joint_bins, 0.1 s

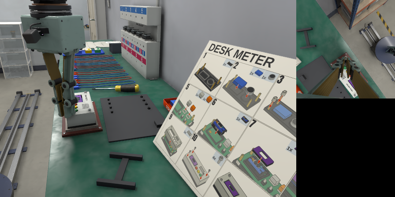R joints -13 39 110 0 31 96, 740 171 79, 0 0 -100, -99 -12 0, 8. Torso joints 146. Base. Camera 1214 -178 346, -48 79 -40, 85 52 1

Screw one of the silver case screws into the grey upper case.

128 127 130 128 126 159 11 128 128 128 128
